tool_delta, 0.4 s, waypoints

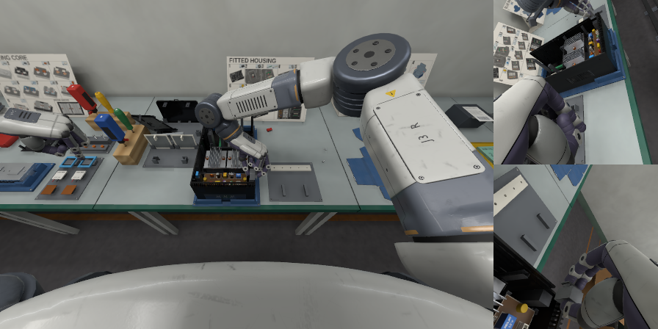R 23 450 294, 2 92 -40, 100 -4 -5, 19, tips 15 29 124, 24 62 126, 6 63 125, -10 43 56, -22 42 51. L -429 337 268, 1 100 0, -94 1 -35, 0, tips 21 -44 80, 17 -48 125, 6 -43 74, -10 -40 66, -22 -38 60. Base. Head 0 54. Camera 613, 0 81 58, 100 0 0

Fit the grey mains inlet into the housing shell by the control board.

R503500504500499501486t502515496i498490497m500495498r500499500l501499500 L500500500t500500500i500500500m500500500r500500500l500500501 B500501500 E500500
